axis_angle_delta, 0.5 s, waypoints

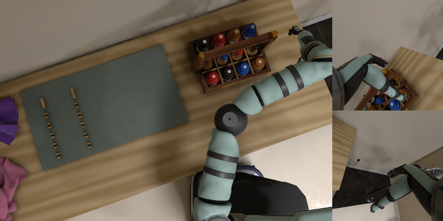R 418 -405 1052, 0 0 -100, 96 -30 0, 81, tips 13 -10 103, 18 89 104, 3 90 105. L 640 -57 1029, 0 0 -100, -99 -15 0, 81, tips 13 11 103, 18 -89 104, 4 -89 105. Base. Camera 315 356 1978, 12 0 -99, 1 -100 0

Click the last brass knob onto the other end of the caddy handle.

right position: 0.0 0.0 0.0
left position: -5.3 -4.3 -0.1; rotation: -0.07 1.00 -0.02 0.4; thumb: 0.0 0.0 0.0; index: 0.0 0.0 0.0; middle: 0.0 0.1 0.0
base: 0.0 0.0 0.0
